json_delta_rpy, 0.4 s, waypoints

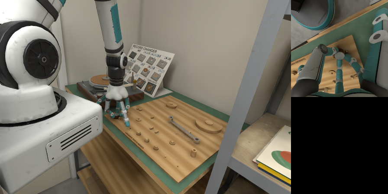R 449 84 30, 0 0 -100, 99 -16 0, 24, tips 0 -19 146, 110 -36 132, 12 16 146, -12 17 146, -110 -36 132. Base. Camera -91 -349 436, 81 43 -41, 50 -86 8

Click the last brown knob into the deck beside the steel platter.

{"arm": {"position": {"x": -0.2, "y": -0.1, "z": 0.2}, "grip": 0.06, "thumb": {"thumb_x": 0.0, "thumb_y": 26.9, "thumb_z": -19.8}, "index": {"index_x": -9.4, "index_y": 3.0, "index_z": 6.7}, "middle": {"middle_x": -15.8, "middle_y": -20.0, "middle_z": -16.3}, "ring": {"ring_x": 15.8, "ring_y": -20.7, "ring_z": -17.3}, "little": {"little_x": 9.5, "little_y": 3.4, "little_z": 7.9}}, "base": {"forward": -0.2, "left": -0.5, "turn_left": 0.0}}
